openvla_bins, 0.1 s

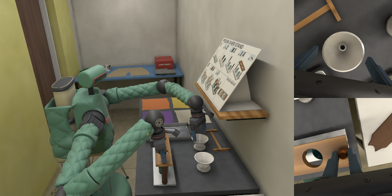R 79 281 998, 23 90 37, -1 38 -93, 22. L 320 224 1288, 18 95 26, -66 31 -68, 109. Base. Camera 1626, -6 -93 -38

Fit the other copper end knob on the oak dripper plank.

128 128 128 128 128 128 82 128 128 128 128 128 128 253 128 128 128
